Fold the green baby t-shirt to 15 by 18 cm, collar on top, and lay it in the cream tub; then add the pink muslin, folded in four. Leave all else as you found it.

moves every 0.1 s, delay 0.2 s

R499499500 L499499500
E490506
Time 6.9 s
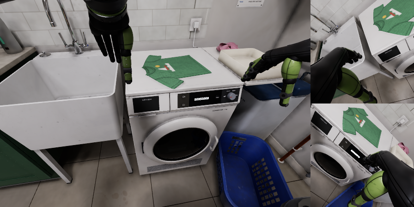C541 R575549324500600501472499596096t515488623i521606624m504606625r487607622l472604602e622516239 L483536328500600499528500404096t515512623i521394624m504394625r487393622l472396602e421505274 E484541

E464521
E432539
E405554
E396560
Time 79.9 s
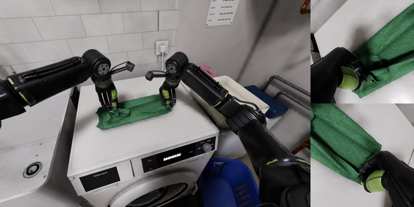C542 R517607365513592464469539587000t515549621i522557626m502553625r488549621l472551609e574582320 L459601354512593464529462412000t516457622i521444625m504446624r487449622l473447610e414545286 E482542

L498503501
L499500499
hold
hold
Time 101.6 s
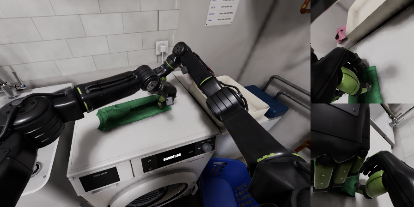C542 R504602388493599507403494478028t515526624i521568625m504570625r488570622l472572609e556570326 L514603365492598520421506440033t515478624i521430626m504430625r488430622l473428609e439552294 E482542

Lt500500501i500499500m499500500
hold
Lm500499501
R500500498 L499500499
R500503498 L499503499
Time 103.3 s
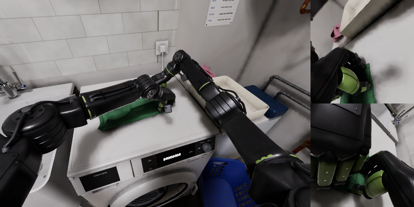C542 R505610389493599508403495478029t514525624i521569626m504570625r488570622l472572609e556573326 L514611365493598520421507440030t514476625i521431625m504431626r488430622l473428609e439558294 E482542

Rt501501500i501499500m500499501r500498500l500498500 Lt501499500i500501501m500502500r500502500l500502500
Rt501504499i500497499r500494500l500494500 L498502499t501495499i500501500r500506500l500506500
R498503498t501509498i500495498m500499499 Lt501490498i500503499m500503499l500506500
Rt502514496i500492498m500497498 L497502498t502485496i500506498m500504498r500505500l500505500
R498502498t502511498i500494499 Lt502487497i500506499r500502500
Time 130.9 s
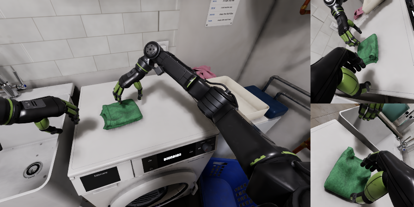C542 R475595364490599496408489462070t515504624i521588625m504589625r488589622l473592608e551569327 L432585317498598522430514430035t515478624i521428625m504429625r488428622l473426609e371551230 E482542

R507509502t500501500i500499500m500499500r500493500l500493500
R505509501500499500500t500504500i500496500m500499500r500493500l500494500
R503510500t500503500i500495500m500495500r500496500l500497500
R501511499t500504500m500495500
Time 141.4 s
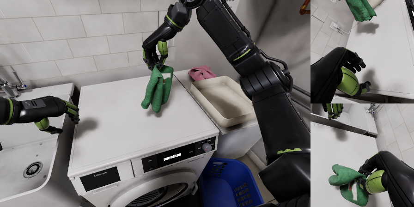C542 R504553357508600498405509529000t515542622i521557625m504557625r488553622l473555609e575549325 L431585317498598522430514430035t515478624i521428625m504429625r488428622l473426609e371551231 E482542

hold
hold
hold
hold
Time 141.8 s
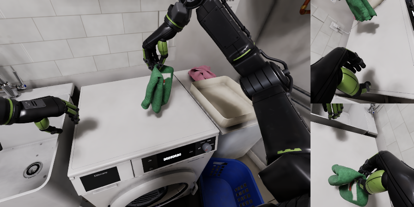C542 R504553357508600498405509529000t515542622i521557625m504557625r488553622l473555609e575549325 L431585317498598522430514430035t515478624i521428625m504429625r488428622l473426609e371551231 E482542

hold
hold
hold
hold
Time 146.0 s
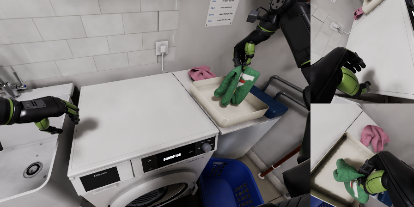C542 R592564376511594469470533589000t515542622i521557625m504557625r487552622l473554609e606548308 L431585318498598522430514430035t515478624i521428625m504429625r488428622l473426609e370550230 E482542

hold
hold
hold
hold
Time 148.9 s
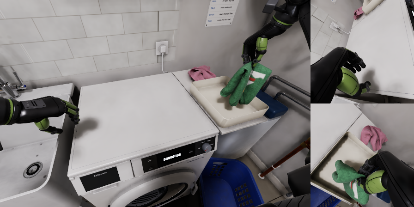C542 R594556367510595471469530590000t515542622i521557625m504557625r487552622l473554609e612547302 L431585318498598522430514430035t515478624i521428625m504429625r488428622l473426609e370550230 E482542

R511498464501500501500
R511498463502500501500
R511498464
R511499467501500501500
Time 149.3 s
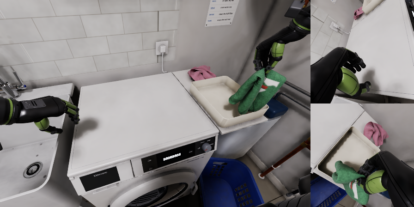C542 R599556353509596474469528591000t515542622i521557625m504557625r487552622l473554609e621549290 L431584318498598522430514430035t515478624i521428625m504429625r488428622l473426609e370550231 E482542

R509499472501500501500
R507499478
R505505483501500500500
R504512487
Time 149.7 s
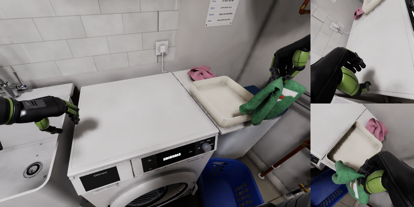C542 R603556339508597477469525592000t515542622i521557625m504557625r487552622l473554609e627550275 L431584318498598522430514430035t515478624i521428625m504429625r488428622l473426609e370550231 E482542

R503520489500500501500
R502525490501500501500
R501525492e504503476
R501522496
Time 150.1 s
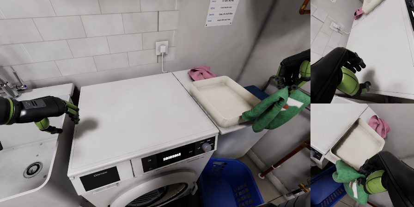C542 R606561333508597478469524592000t515542622i521557625m504557625r487552622l473554609e630550264 L431584318498598522430514430035t515478624i521428625m504429625r488428622l473426609e370550231 E482542

R499516502
R497511507
R494509513499500500500
R492508519
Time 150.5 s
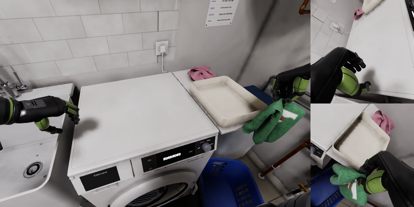C542 R606571332507597478468523592000t515542622i521557625m504557625r487552622l473554609e631550257 L431584318498598522430514430035t515478624i521428625m504429625r488428622l473426609e370550231 E482542

R490506524499500499500
R489505528499500499500
R488505531499500499500
R488505532499500499500
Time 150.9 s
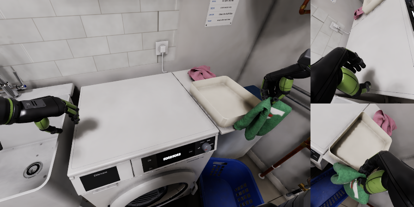C542 R603575340508597477468524592000t515542622i521557625m504557625r487552622l473554609e630550264 L431584318498598522430514430035t515478624i521428625m504429625r488428622l473426609e370550231 E482542

R487505532499500499500
R487506531499500499500
R488506530499500499500
R490507527499500499500
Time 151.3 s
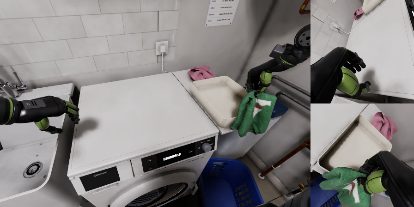C542 R598578354509596474469527591000t515542622i521557625m504557625r487552622l473554609e626551279 L431584318498598522430514430035t515478624i521428625m504429625r488428622l473426609e370550231 E482542

R490508525498500499500
R490509524498500499500
R490510523498500499500
R491510523498500499500e483500523
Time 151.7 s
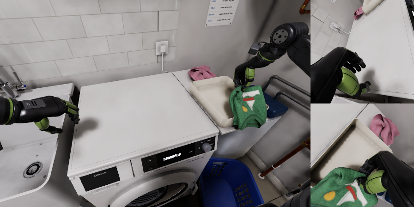C542 R594582367510595471469530590000t515542622i521557625m504557625r487552622l473554609e619553292 L431584318498598522430514430035t515478624i521428625m504429625r488428622l473426609e370550231 E482542

R491511523498500498500e482499522
R491510521498500498500
R492511519498500499500
R493510518498500499500
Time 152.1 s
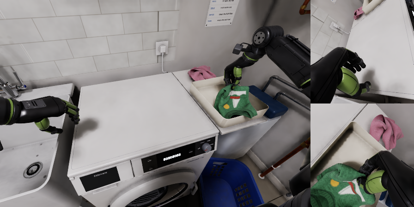C542 R590588378511594467469534589000t515542622i521557625m504557625r487552622l473554609e611554303 L431585318498598522430514430035t515478624i521428625m504429625r488428622l473426609e370550231 E482542

R493511517498500499500
R493511516498500499500
R494512515498500499500
R495511513499500499500
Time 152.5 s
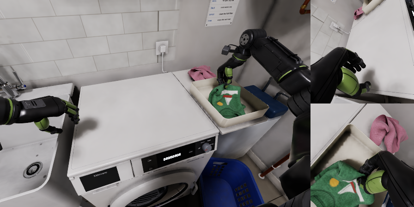C542 R587593386512592463470539587000t515542622i521557625m504557625r487552622l473554609e602554311 L431584317498598522430514430035t515478624i521428625m504429625r488428622l473426609e370550230 E482542

R496509510499500499500
R497506507499500499500
R498502503
hold
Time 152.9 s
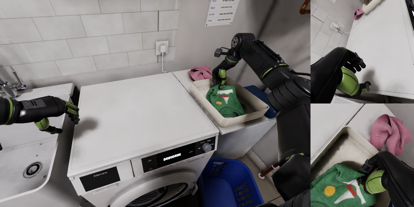C542 R585598392513591460470542586000t515542622i521557625m504557625r487552622l473554609e593555317 L431584317498598522430514430035t515478624i521428625m504429625r488428622l473426609e370550230 E482542

hold
hold
R500500499500499500500
R499501500500497500500
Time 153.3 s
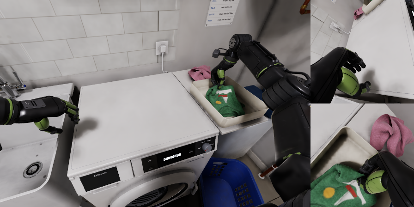C542 R585599393514591460471542586000t515542622i521557625m504557625r487552622l473554609e591555319 L431584317498598522430514430035t515478624i521428625m504429625r488428622l473426609e370550230 E482542

R497502500500496500500
R497503499501496500500
R498504499501495500500
R498504500500494500500
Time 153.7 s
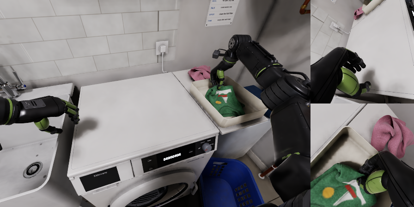C542 R584600394515591461467542585000t515542622i521557625m504557625r487552622l473554609e590555319 L431584317498598522430514430035t515478624i521428625m504429625r488428622l473426609e370550230 E482542

R497505501500494500500
R497505500501494500500
R497504500501494501500
R498504500500495501500
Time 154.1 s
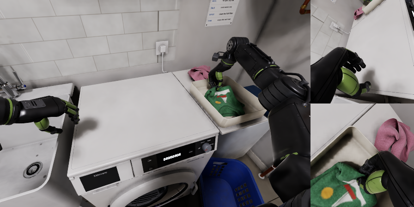C542 R583603394518591462460542582000t515542622i521557625m504557625r487552622l473554609e589556320 L431584317498598522430514430035t515478624i521428625m504429625r488428622l473426609e370550230 E482542

R498503500500495500500
R497503500501495500500
R498502499501497500500
R499501499500498500500
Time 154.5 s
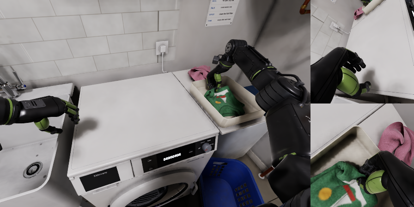C542 R583605395521591465453541578000t515542622i521557625m504557625r487552622l473554609e588557320 L431584317498598522430514430035t515478624i521428625m504429625r488428622l473426609e370550230 E482542

hold
hold
hold
R500498498501500500500
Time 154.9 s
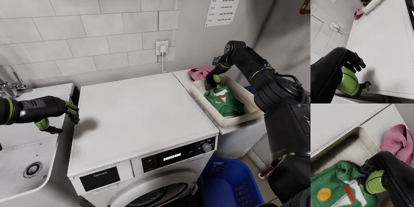C542 R582606395522591466451541577000t515542622i521557625m504557625r487552622l473554609e588558320 L431584317498598522430514430035t515478624i521428625m504429625r488428622l473426609e370550230 E482542

R501498497502500501500t501510496
Rt501506498i500494498m500498499r500502500l500502500
R500498497502500501500t500497501i500500499m500502500r500507500l500506500
R500498497503500502500t500491502i500504500m500504500r501509500l500506500
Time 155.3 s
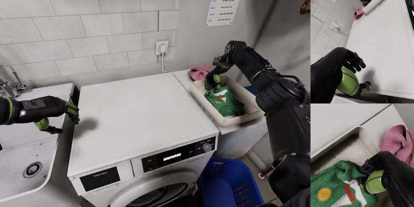C542 R582606395522592467450539577000t515542622i521557625m504557625r487552622l473554609e590558319 L431584317498598522430514430035t515478624i521428625m504429625r488428622l473426609e370550230 E482542

R501497497503500502500t500488502i500506501m500507500r501509500l499509500
R501497497503500502500t500490501i500506501r500506500l500507500
R501497497503500502500t500493500i500505500m500505500r500505500l500507500
R501497497503500502500r500504500
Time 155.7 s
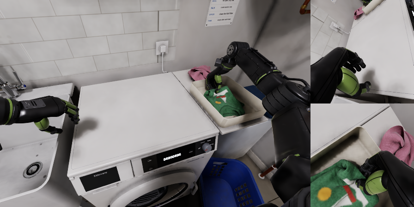C542 R583606394520593470449536579012t515534624i521561625m504561625r488561622l472561609e594559317 L431584317498598522430514430035t515478624i521428625m504429625r488428622l473426609e370550230 E482542

R500496498503500502500t500496500i500504500m500504500r500505500l500505500
R500496498503500502500
R500496498502500502500t500497500i500503500m500503500r500503500l500503500
R500493498502501502500
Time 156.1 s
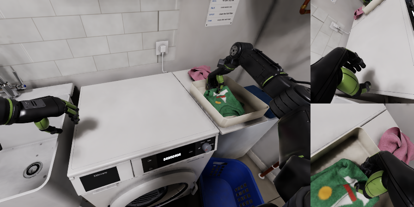C542 R583605394517595475448530580025t515527624i521566625m504566625r488567622l472569609e597560314 L431584317498598522430514430035t515478624i521428625m504429625r488428622l473426609e370550230 E482542

R500489499503501502500t500498500i500502500m500502500r500502500l500502500
R500485499503501501500
R499482500503501501500t500498500i500502500m500502500r500502500l500502500
R500481499503502502500e505492497
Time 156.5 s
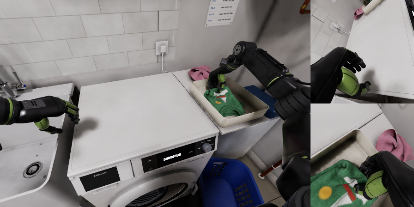C542 R583602394514597478448526582031t515524624i521569625m504570625r488570622l472572609e600560313 L431584317498598522430514430035t515478624i521428625m504429625r488428622l473426609e370550230 E482542

R500481498502502502500
R501480496502502501500
R502480494502503501500
R504479490503504501500
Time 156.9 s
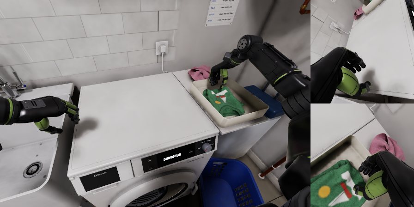C542 R583595394511598482450521584034t515522624i521571625m504571625r488572622l472574609e602557311 L431584317498598522430514430035t515478624i521428625m504429625r488428622l473426609e370550230 E482542

R506478486503504501500
R507479484502504501500
R506481484502504502500
R505484487501503501500
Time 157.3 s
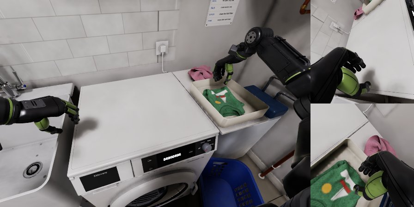C542 R584586390509599485454517587034t515522624i521571625m504571625r488572622l472574609e607555307 L431584317498598522430514430035t515478624i521428625m504429625r488428622l473426609e370550230 E482542

R504488490501502501500
R501493494
hold
hold
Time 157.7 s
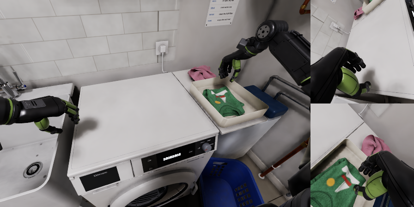C542 R587580385506599487458514590034t515522624i521571625m504571625r488572622l472574609e612554302 L431584318498598522430514430035t515478624i521428625m504429625r488428622l473426609e370550231 E482542

hold
R501498498500505500500t500498500i500502500m500502500r500502500l500502500
R502498497501509499500t500495500i500504500m500504500r500504500l500504500
R503499496501511499500t500496500
R502499496501513500500t500495500i500504500m500504500r500504500l500505500
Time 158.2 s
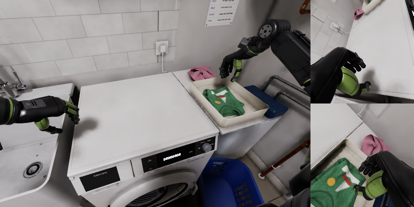C542 R587579384505599487461514591035t515522624i521572625m504572625r488573622l472574609e613553301 L431584318498598522430514430035t515478624i521428625m504429625r488428622l473426609e370550231 E482542

R503500496501514500500i500503500
R503500496500514499500t500496500i500504500m500504500r500504500l500504500
R503500496500514499500
R503499496501516499500t501496500i500504500m500504500r500504500l501503500
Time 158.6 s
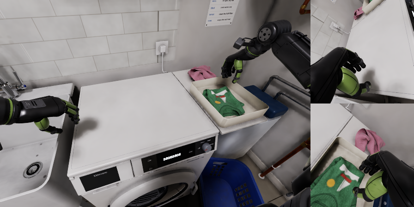C542 R588579383503599488479512597046t515516624i521577625m504577625r488577622l472580609e615554299 L431584318498598522430514430035t515478624i521428625m504429625r488428622l473426609e370550231 E482542

R504500496501516500500
R504500496501516500500t500496500i500504500m500504500r500504500l500504500
R504500495501517499500
R504500495501518499500t500496500i500504500m500504500r500504500l500504500
